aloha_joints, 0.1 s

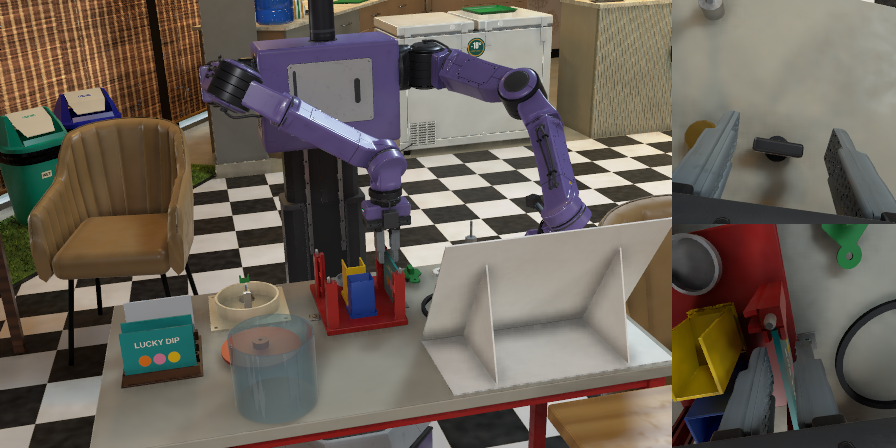R joints 102 3 58 92 -58 -69 101, 427 46 109, 0 0 -100, 1 100 0, 20. L joints 86 35 50 53 -20 -113 46, 475 363 60, -61 1 -79, 1 100 0, 67. Torso joints 785. Base. Camera 1896 -327 770, -92 17 -36, 20 98 -5
[1.503, 0.602, 0.874, 0.924, -0.354, -1.978, 0.806, 0.71, 1.777, 0.053, 1.010, 1.602, -1.013, -1.205, 1.771, 0.21, 0.785, 0.000, 0.000, 0.000]

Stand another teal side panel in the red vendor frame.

[1.505, 0.603, 0.874, 0.927, -0.354, -1.978, 0.808, 0.71, 1.847, 0.167, 1.053, 1.692, -0.967, -1.277, 1.680, 0.21, 0.785, 0.000, 0.000, 0.000]
